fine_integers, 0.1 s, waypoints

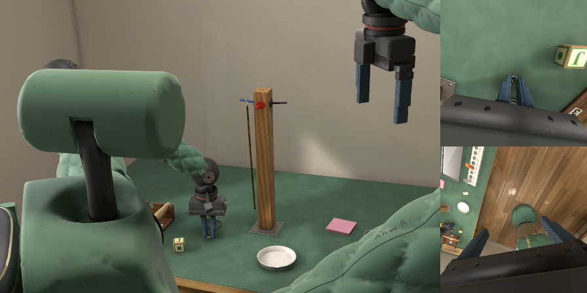R 536 94 629, 0 0 -100, 0 -100 0, 110. L 392 815 20, 0 0 -100, -91 41 0, 13. Camera 36 -730 944, 24 90 -37, 96 -28 -6
53621,9426,62902,31400,-35,-31,11000,39194,81524,1981,17123,-26313,1,1331

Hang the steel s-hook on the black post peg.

53598,9281,62876,31416,-35,-11,11000,39212,81516,6981,17120,-26295,-5,1070
